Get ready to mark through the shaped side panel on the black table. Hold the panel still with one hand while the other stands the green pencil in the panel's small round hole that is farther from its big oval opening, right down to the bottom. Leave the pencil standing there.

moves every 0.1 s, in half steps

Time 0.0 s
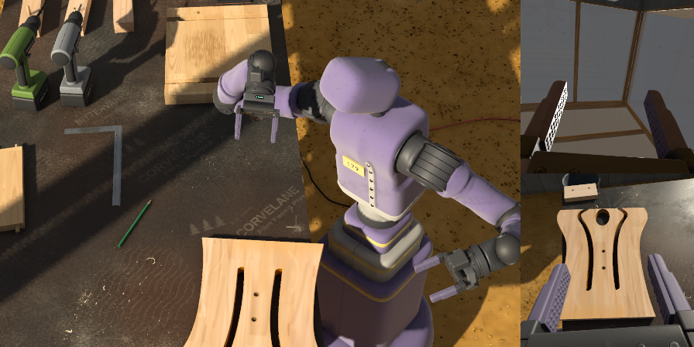C547 R492827582492536407401489505068e475855650 L578862512408526472529499404068e640879570

R501500503500500500466 L501498503500500500460
R495504502 L490506502496502498460
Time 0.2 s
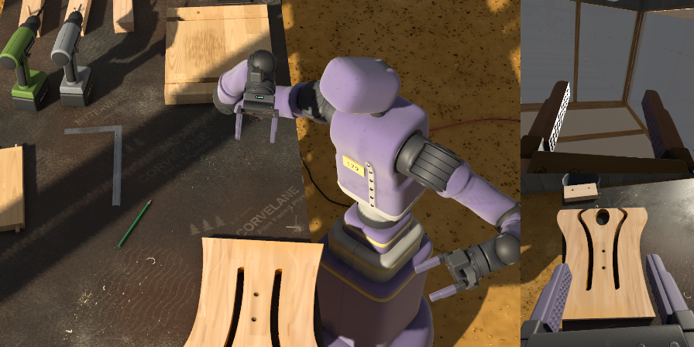C547 R491827582492536407401489505058e475855650 L578863512408526472529499404057e640879570

R483514504503502499500 L474518504493508495460
R468528504508506497500 L456532508487514490460
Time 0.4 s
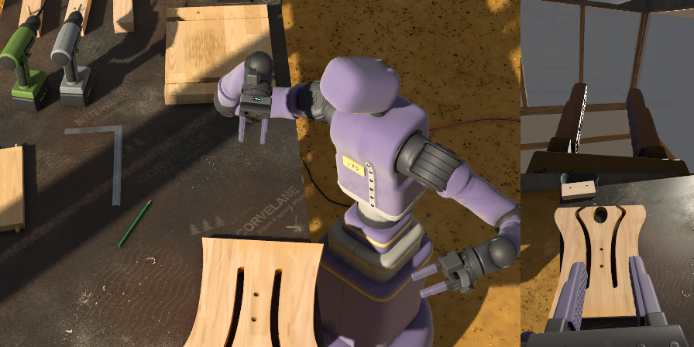C547 R490828582491537408401490505036e476857650 L576864512407527473526496404035e640879569

R454542507510508496500 L438542513482518486465
R447552508511508494500 L429548520479522483500
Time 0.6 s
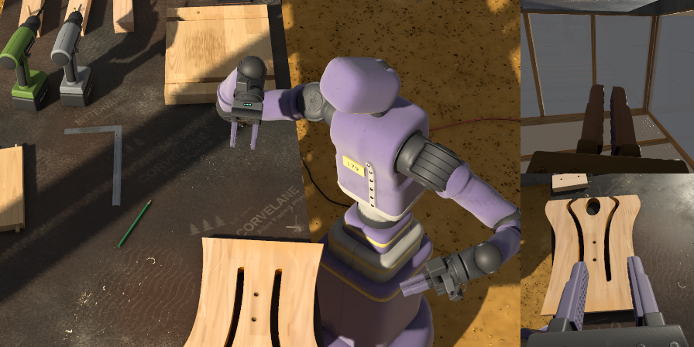C547 R483834583489542410401492508034e477862650 L566871513407531479517486402000e639879567

R442558510513508495500 L429548525477524482500
R439560511515510495500 L434544529477524482500
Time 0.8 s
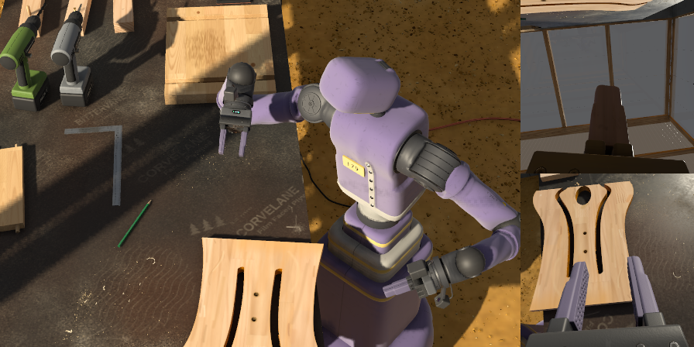C547 R476841584488547412401494511034e479867650 L558876516408536485507477403000e638878563

R439562511515512495500 L439540533477524482500
R440562510515512495500 L442538536477524482500
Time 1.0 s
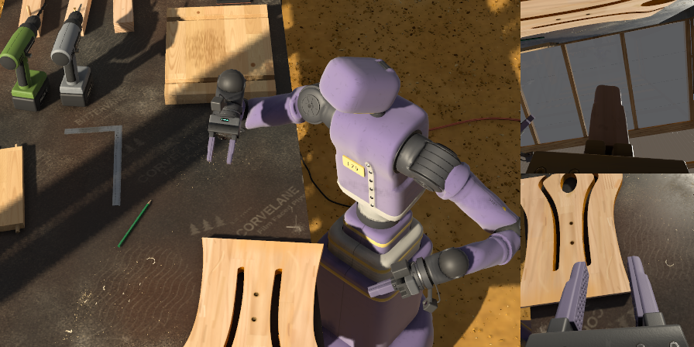C547 R469848585485552416401495514034e482871651 L551881520410542490496468405000e638877558

R440562510515510495500 L445536538477524482500
R437560511515510495500 L448532541477524482500
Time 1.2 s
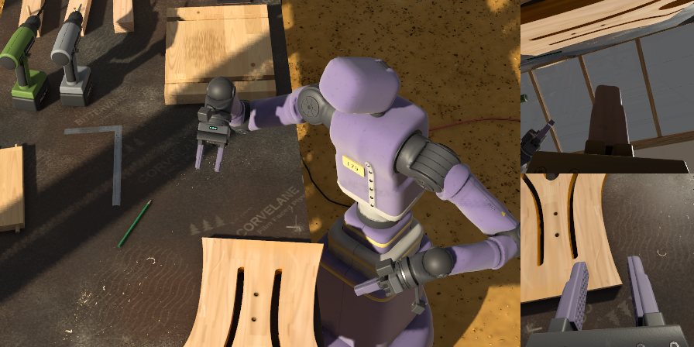C547 R462855585484557419402497517034e483874652 L545885524412547494485461409000e636875553

R437560511516510494500 L452528543477524482500
R439560511516510494500 L456524543477526482500
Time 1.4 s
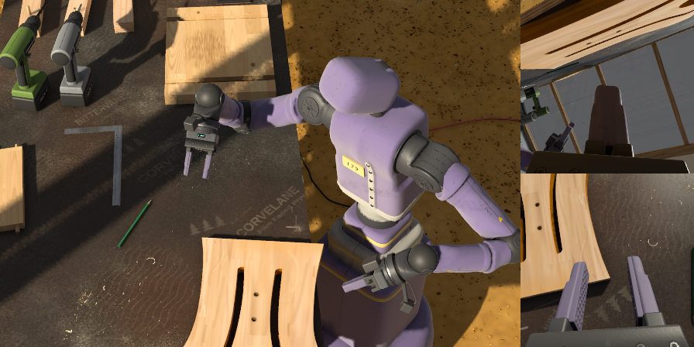C547 R455862586483562423402498521034e484875653 L539888528415553498474454415000e634873546

R439560511515512495500 L458522543477524482500
R439560511515512495500e499502493 L462520545477524482500
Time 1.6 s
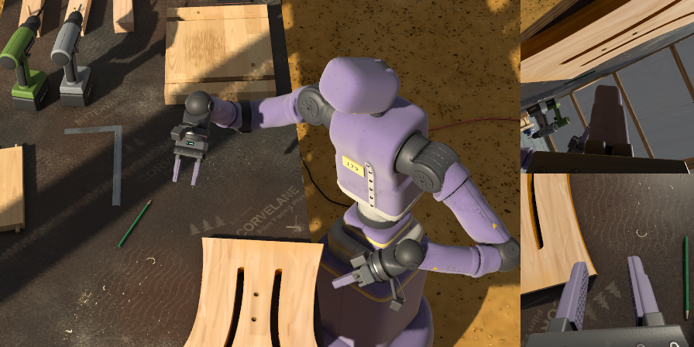C547 R448869587481566428403499525034e485875653 L534891533419559501463449422000e629874541

R439560511515510495500 L464518546477526482500
R439558511515510495500 L465516544477526482500
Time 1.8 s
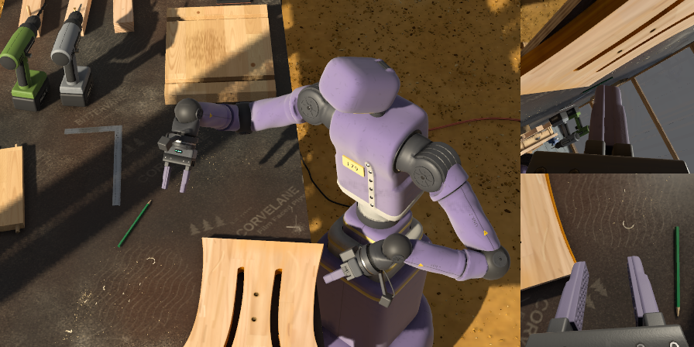C547 R441876588481571432404500528034e484875652 L530893538424565503452446431000e622877539

R438558513515510495500 L465514542477524482500
R439558511514510497500 L468512541479524483500
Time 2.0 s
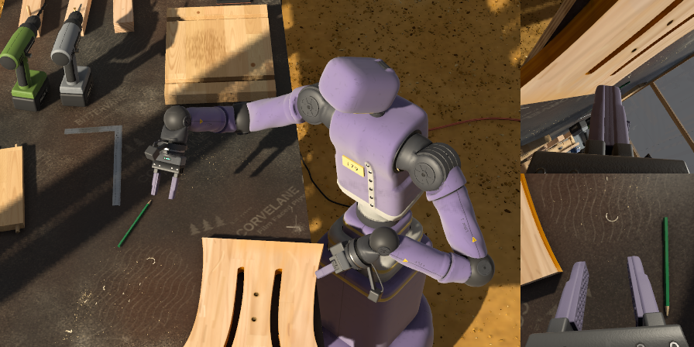C547 R436881589480574436405501530034e483874651 L527894541427569503444444438000e614881537

R441558512514512497500 L469508539478524484500
R441556512515512495500 L469508537476524484500
